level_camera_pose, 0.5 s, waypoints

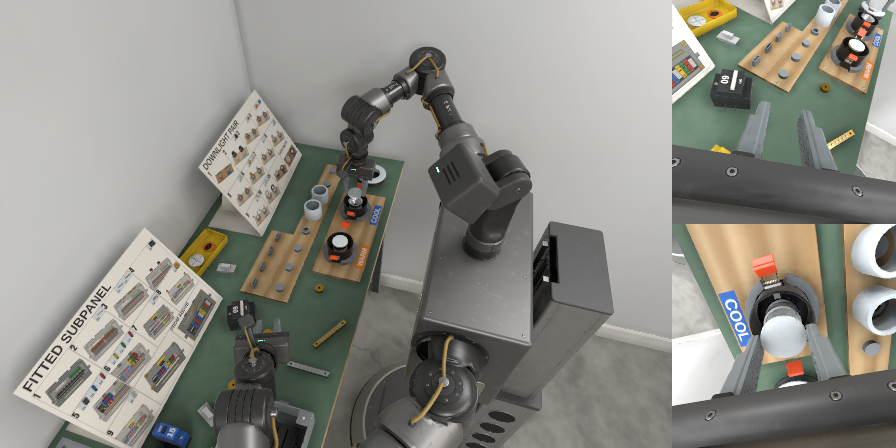R 43 930 970, -1 100 0, -96 -1 29, 45. L -171 863 463, -6 54 84, 100 0 7, 30. Base. Camera 1024, -2 75 66, 100 2 0
R511733493499600500404499529045 L457716366494554584600500507030 B500500500

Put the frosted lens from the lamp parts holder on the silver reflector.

R511739493500600500404500528043 L457716365494554584600500507030
